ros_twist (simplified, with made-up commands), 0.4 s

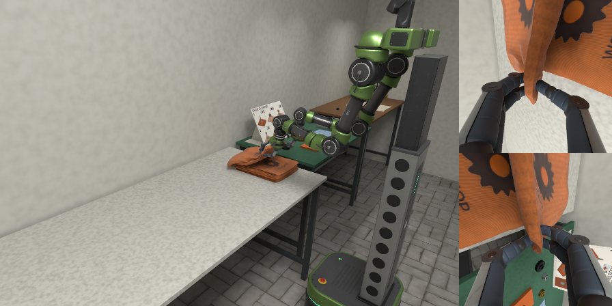R 619 -71 956, 66 3 -75, 75 4 66, 2, tips 0 -8 141, 12 13 146, -12 11 145. L 611 165 957, 66 3 -75, -75 -4 -66, 3, tips 0 8 141, 12 -13 146, -12 -12 145. Base. Camera -389 1734 1670, 58 -73 -36, -77 -64 3

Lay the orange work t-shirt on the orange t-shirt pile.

right_twist: {linear: {x: -0.058, y: -0.004, z: -0.062}, angular: {x: 0.01, y: 0.11, z: 0.00}}
right_gripper: {position: 0.000}
right_thumb: {thumb_x: 0.000, thumb_y: 0.000, thumb_z: 0.000}
right_index: {index_x: 0.000, index_y: 0.000, index_z: 0.000}
right_middle: {middle_x: 0.000, middle_y: 0.000, middle_z: 0.000}
left_twist: {linear: {x: -0.058, y: -0.002, z: -0.063}, angular: {x: 0.00, y: 0.10, z: -0.01}}
left_gripper: {position: 0.000}
left_thumb: {thumb_x: 0.000, thumb_y: 0.000, thumb_z: 0.000}
left_index: {index_x: 0.000, index_y: 0.000, index_z: 0.000}
left_middle: {middle_x: 0.000, middle_y: 0.000, middle_z: 0.000}
cmd_vel: {linear: {x: 0.000, y: 0.000}, angular: {z: 0.000}}
